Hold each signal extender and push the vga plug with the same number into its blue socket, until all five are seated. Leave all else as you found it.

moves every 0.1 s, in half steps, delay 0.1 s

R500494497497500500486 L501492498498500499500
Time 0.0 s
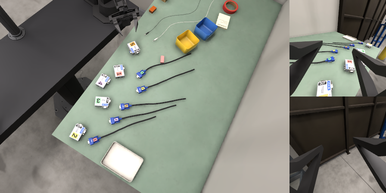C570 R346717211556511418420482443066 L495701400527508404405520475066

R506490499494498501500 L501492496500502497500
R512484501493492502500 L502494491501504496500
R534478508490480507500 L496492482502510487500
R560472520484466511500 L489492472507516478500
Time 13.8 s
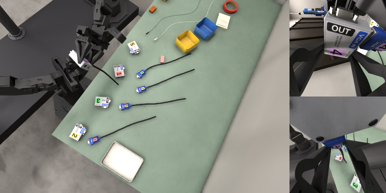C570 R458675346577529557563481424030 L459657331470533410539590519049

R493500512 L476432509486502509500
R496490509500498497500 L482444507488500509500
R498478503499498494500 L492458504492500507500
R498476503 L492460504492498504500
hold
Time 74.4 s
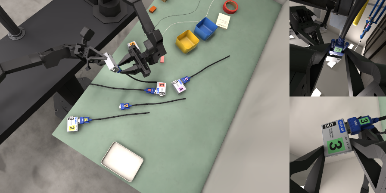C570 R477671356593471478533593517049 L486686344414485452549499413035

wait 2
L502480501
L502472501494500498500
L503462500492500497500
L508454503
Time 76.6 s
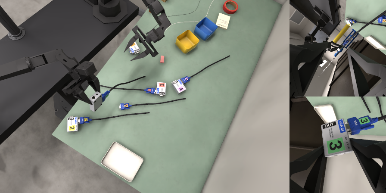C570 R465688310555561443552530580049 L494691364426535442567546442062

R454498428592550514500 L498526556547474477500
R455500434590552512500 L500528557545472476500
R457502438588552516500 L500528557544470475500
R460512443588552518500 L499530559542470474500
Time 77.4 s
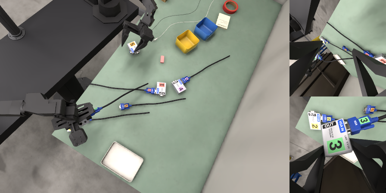C570 R451705290510599506590489542049 L495706383458578453589545496066

R475524456587550527500 L513546570531468468500
R484522458585546523500 L512548571529468467500
R490534460579540521500 L511552573526468465500
R498564466565532516500 L513552572523470465500
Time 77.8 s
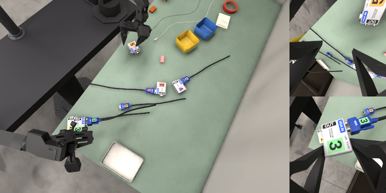C570 R448711283502590544598490515049 L496715393476590463593532518066

R504592475547522510500 L513552570521472466500
R507620488529514504500 L514552565517476468500
R506636499516506502500 L511550558513480470500
R502630507 L510546550509486474500
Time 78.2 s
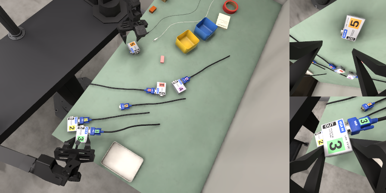C570 R448731279503576565600497500049 L498726406500597475591511539066

R497614510 L509540539506490479500
R497582510501500498500 L506534529504494485500
R498554509 L503528520503498490500
R501526508 L502520511502500494500
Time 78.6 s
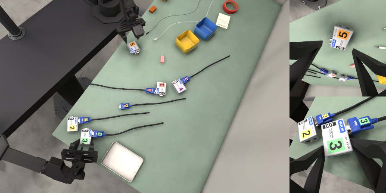C570 R447747279502575566600498500049 L499733411509597479590502544066

R504508508501500496517 L501514506501500496500
L502508501
hold
R505492504
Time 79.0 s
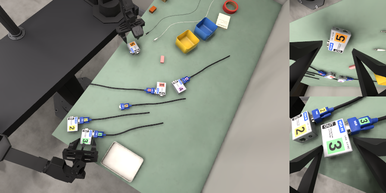C570 R446750280502575566600497499066 L499735413511597480590499544066

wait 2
L501506498
R505490504 L501516496
L502536494
L500552493500500500500
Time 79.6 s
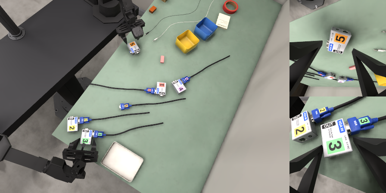C570 R446751280502575566600497500066 L499736413511597480590499544066

L500556493
L499550494
L501534496
L500520497
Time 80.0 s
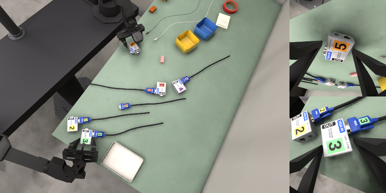C570 R446751280502575566600497500066 L499746412511597480590499544066

hold
hold
hold
L500500497498500499460
L500500497498500499460
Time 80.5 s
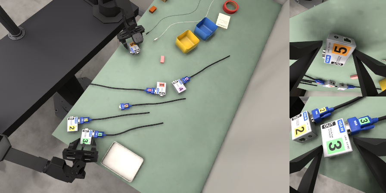C570 R446751280502575566600497500066 L499747412511597480590499544066

L500500497498500499460
L500500497500500500490
L501500498500500500490
L501500498500500500490
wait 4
L504486491497500498500
L509472484495500496500
L510454480
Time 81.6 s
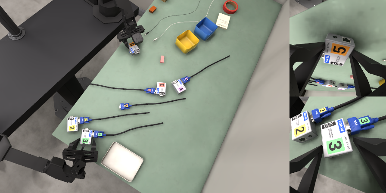C570 R446751280502575566600497500066 L499747412511597480589499545049

L513438470494502495500
L514430451494504495500
L515434429495506496500
L519444397494510498500
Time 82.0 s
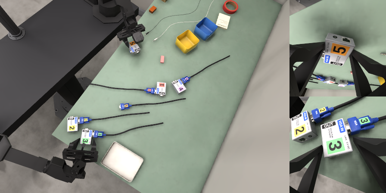C570 R446751280502575566600498500066 L500740408511597480590499544049

L518460372494512498500
L517490363497510498500
L513514365497510498500
L510532390
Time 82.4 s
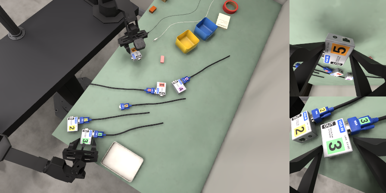C570 R446751280502575566600498500066 L503736393510597478592499540049

L508542419
L507540450498502499500
L504536475
L504522485
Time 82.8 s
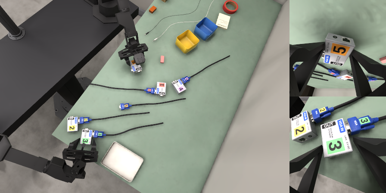C570 R446751280502575566600498500066 L503743380510597479593499537049

L504508488496500499517
hold
hold
hold
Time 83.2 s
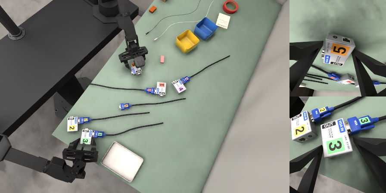C570 R446751280502575566600498500066 L503747379509597479593499537066

L503494492
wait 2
R512468497498500493500 L507478488495500496500
R520448490496500489500 L508464483492500497500
R523428490495498486500 L508456483
R527408490492494481500 L506446482
R537392497485486474500 L504442485488500496500
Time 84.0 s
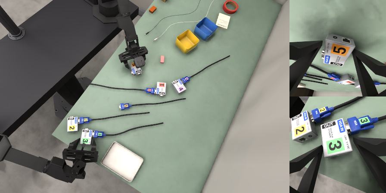C570 R447750279502576565600498500066 L503746379509598480593499537066

R547388507475476464500 L502442491486500495500
R560396530464464451500 L499442492480500493500
R571406548457452441486 L496448495476502492500
R582416564450444433500 L496454492468502489500
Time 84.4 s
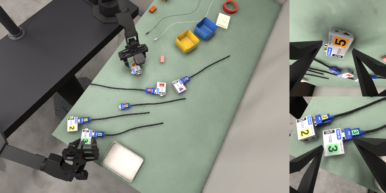C570 R450741279505581558598487511066 L503741379510597476593499537066

R587422570447440431500 L494462491462502484500
R588426573447438431500 L493470492456500482500
R587428574447438431500 L494474495452500481500
R588442573447436433500 L492474501450500480500
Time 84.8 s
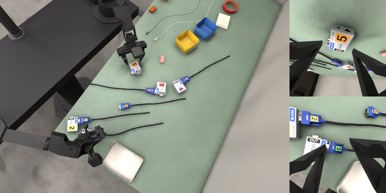C570 R463736292517592536577464553052 L502737379517589458593500537066

R588454573449436437500 L495472506451498479500
R590456577448436439500 L494470511453498480500
R589462578447436441500 L496472515457498481500
R585470583446436442500 L492480514463500483500
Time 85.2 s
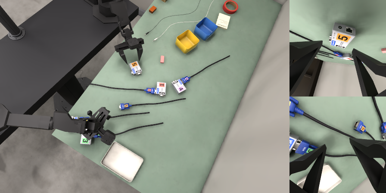C570 R473733302534592521544464582052 L501736381525577441593499538066

R584468588447434443500 L494488515474500485500
R582470588449438445500 L496492512480498490500
R578474586452442447500 L498496509488498493500
R567478575461452456500 L499500504491498496500
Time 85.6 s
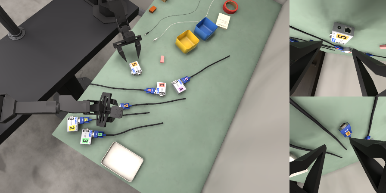C570 R485733315553584511502485599052 L500735383530564430593498538066

R553482559469464465500
R537482537482478474500 L499500502
R526482519489488482500
R518478509
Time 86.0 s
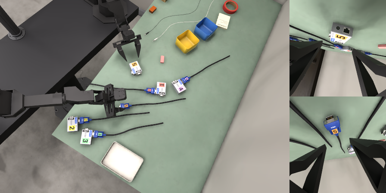C570 R493734325565575509478507597052 L500736384532562428592498539066

hold
hold
hold
R514476505 L503500492
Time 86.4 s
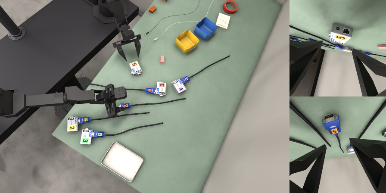C570 R494735326567574509477510597052 L500736385532562428592498539066

R518484503503500492500 L508508486496500499500
R520502503 L511524478
R523518502503500492500 L516534472494500498500
R524524501 L513540472
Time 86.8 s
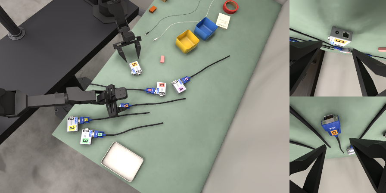C570 R495738326567574509476509597052 L501739384532562428592498539066

R523522500502500491500 L511538476
R520506500 L509526482
R518492499 L506512485
R516480499
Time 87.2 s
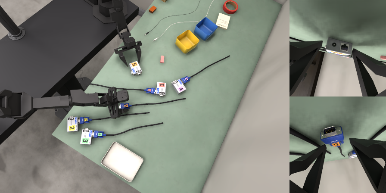C570 R496746326567573509476509597052 L502747382532562428592498539066

hold
R514470498502500491460 L506492489496500499460
R514470498502500491460 L506490489496500499460
R513470500502500494460 L504490491496500499460
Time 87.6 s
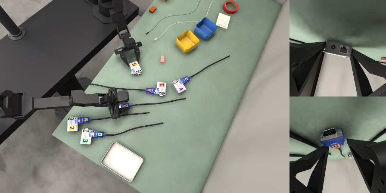C570 R497746326568573510476509597030 L502747381532562428592498538049

R510472500 L504490491496500499490
L504490491496500499490
L504490491496500499490
R511472498
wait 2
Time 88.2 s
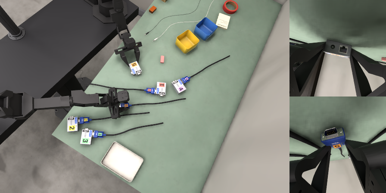C570 R497746326568573510476509597030 L502747381531562428592498538049

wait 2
R516440502503500490500 L507480490
R519410504502500487500 L508468489494498498500
R518388499 L509448484492500497500
R516370489501502488500 L510426480489502494500
R506352472493502492500 L512400474485508486500
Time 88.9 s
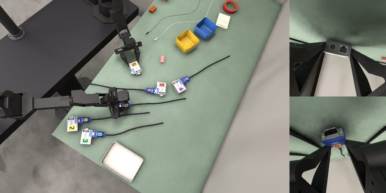C570 R497744326567573510476509597030 L502745381531562428592498538049

R494342451482500497500 L510378470483516480500
R478340436466494502500 L506358462478526469500
R463340433450486507500 L501346456475536456500
R443346440434480511500 L493334445472544447500
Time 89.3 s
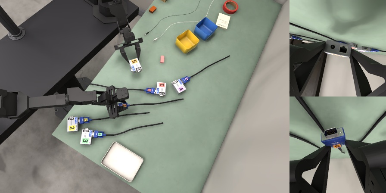C570 R494731320563577502473520594030 L502729378529554421595491529049

R428352456422476514500 L488328439471548439500
R422354482415474514500 L485326436472550434500
R420356508412470512500 L481326436473550430500
R420356528408470509500 L476326435472548427500
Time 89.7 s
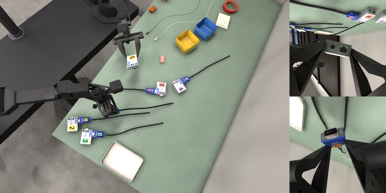C570 R483717311554580475457552574030 L499707369520536409593464506049

R423354537410468508500 L469328435473548425500
R427356545411466506500 L463338433475546424500
R430360550414464508500 L460350430477546423500
R436370552416462512500 L453358430478544422500
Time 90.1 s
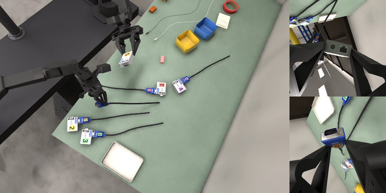C570 R471702318555566448439574529030 L495686359507521402572431490049

R439382552420460520500 L445368427480544423500
R445398547425458527500 L436384425481544421500
R454414538433460533500 L428398422484544421500
R468428523445460534500 L418410422484544421500
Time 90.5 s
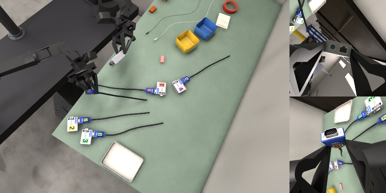C570 R462692327560549436426564479030 L487668348490513401533407484049

R479438512459464532500 L410426423486544422500
R491442496476470525500 L404444428486544425500
R498444486489478514500 L400462433489542432500
R502448484498486506500 L406484442490536443500
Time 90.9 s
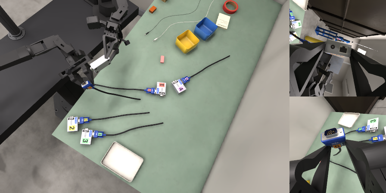C570 R459689330562546437422537450030 L473660336472516405488402487049

R500450483 L415500450492530457500
L435508459494520471500
L455508469496512485500
L477498478
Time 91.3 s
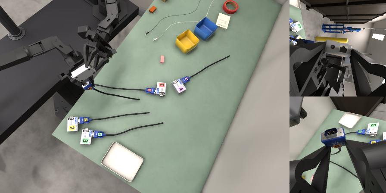C570 R460688329563548439422533447030 L461663328462523410463407492049

L491490486
hold
hold
hold
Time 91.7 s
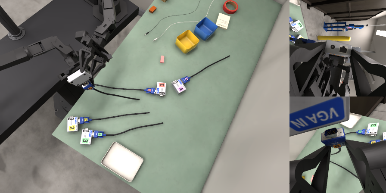C570 R460688329563548439422533447030 L459666326461524411462408492049

R491446498506500492500 L498474496494500501500
R486438499
R480430500508500493500
R479426502 L500476497
R482432501
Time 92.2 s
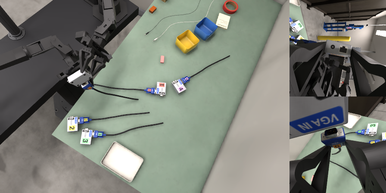C570 R459686329562549439422533447030 L459666326461524411461408492049

R487438500
hold
hold
hold
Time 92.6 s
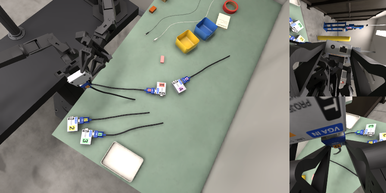C570 R458685329562549439422533447030 L459666326461524411462408492049

R494440498503500490500 L507484498496498499500
R495432496502500487500 L514496498500498497500
R496420492499498484500 L524512498502496494500
R497408490499498482500 L537528497506494492500
R498394489497498478500 L548546499508494489500
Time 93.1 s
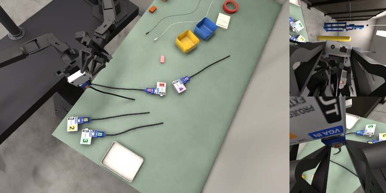C570 R458684329562549439422533447030 L459666326461525411462408491049

R498380486494498475500 L561562498511492486500
R498370483493498472500 L567574500512492484500
R496362482494498471500 L570584500514490481500
L570584500
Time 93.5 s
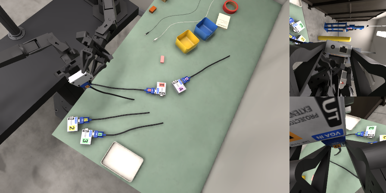C570 R458683329563547438422532446030 L460666326462525411462408491050

R496370485 L564580501513492482500
R497396490501500478500 L546552499508494486500
R498424496505500484500 L524520498502498491500
R497458500508500489500 L501486498495500496500
R496486505511502496500 L482454501489504502500
R497500508513502500500 L473440503486504505500
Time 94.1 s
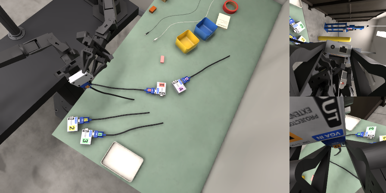C570 R458683328563547438422532446030 L460666326462525411461408491050

R495504506 L469434505487504508500
R496492505508500499500 L478446503490502507500
R496478502505500494500 L488460503494500505500
R496476502 L490462503
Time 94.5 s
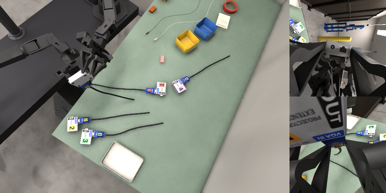C570 R458684329562549439422533447030 L460666326462525411460409492049

hold
hold
R496464499500498493500 L502476501496500502500
R495448496500498490500 L511490498498498499500
R495428494498498486500 L528510499502496494500
